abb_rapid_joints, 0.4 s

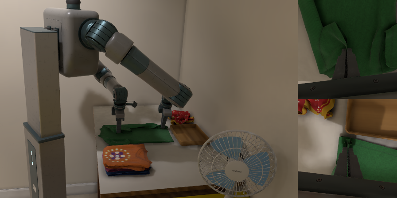R joints 49 28 -81 87 55 -57 88, 602 -72 810, 16 30 -94, -45 -82 -34, 4. L joints 44 9 -103 111 38 -104 78, 323 7 815, 12 22 -97, -46 -85 -26, 3. Torso joints 887. Base. Camera -527 -1308 1539, 60 74 -32, 79 -62 5
T_ROB_R: MoveAbsJ [49.3,28.5,-81.5,86.8,55.3,-56.8,88.2], vmax, fine, tool0;
T_ROB_R: g_MoveTo 3.7;
T_ROB_L: MoveAbsJ [44.3,9.4,-102.9,110.8,37.5,-104.4,78.0], vmax, fine, tool0;
T_ROB_L: g_MoveTo 2.6;
Set_torso [887.1];
Set_base [0.0,0.0,0.0];

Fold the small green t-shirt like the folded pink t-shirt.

T_ROB_R: MoveAbsJ [50.9,25.9,-81.2,85.6,55.8,-59.4,89.0], vmax, fine, tool0;
T_ROB_R: g_MoveTo 2.5;
T_ROB_L: MoveAbsJ [44.4,9.6,-102.9,110.9,37.5,-104.4,78.0], vmax, fine, tool0;
T_ROB_L: g_MoveTo 0.0;
Set_base [0.2,0.0,0.0];
